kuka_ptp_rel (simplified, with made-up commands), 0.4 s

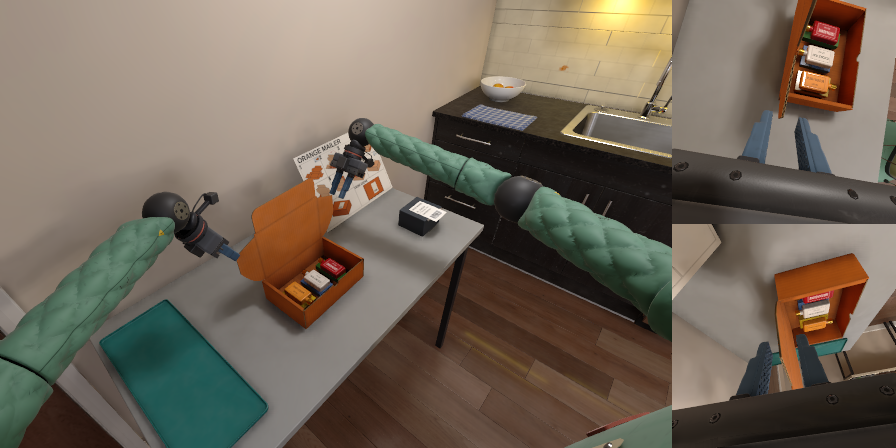R joints 79 17 -65 50 106 -94 -81, 1000 -46 218, -25 56 -79, -92 -40 1, 29. L joints 85 60 -83 98 -76 68 -32, 839 329 241, 19 -46 -87, -92 -40 1, 27. Torso joints 669. Base. Camera 130 330 816, 73 -31 -61, -41 -91 -4

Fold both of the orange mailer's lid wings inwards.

R: PTP_REL {A1 -2.08, A2 -1.54, A3 -0.14, A4 0.27, A5 -1.15, A6 2.03, A7 0.73}
R: GRIP(27.3)
L: PTP_REL {A1 -2.10, A2 -1.81, A3 -1.16, A4 -1.11, A5 -1.08, A6 -3.02, A7 -0.16}
L: GRIP(0.0)
